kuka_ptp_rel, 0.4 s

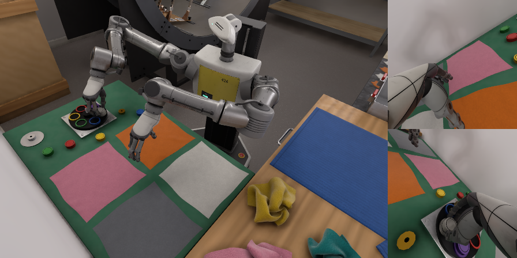R joints 57 104 -46 132 83 -58 44, 541 -392 872, 0 0 -100, 98 17 0, 30, tips 15 27 134, 27 72 136, 7 73 135, -11 46 60. L joints 104 33 -70 85 -108 88 -106, 623 -72 905, 0 0 -100, -100 0 0, 104, tips 9 10 133, 25 -112 135, 7 -113 135, -11 -113 131. Torso joints 457. Base. Camera 1041 351 1593, -62 -32 -71, -50 86 6

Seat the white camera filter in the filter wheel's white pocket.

R: PTP_REL {A1 -0.20, A2 -0.02, A3 -0.10, A4 0.04, A5 -0.26, A6 0.20, A7 0.08}
R: GRIP(14.9)
R: SET_thumb({thumb_x 0.0, thumb_y -2.0, thumb_z 1.5})
R: SET_index({index_x -0.1, index_y 1.6, index_z 0.3})
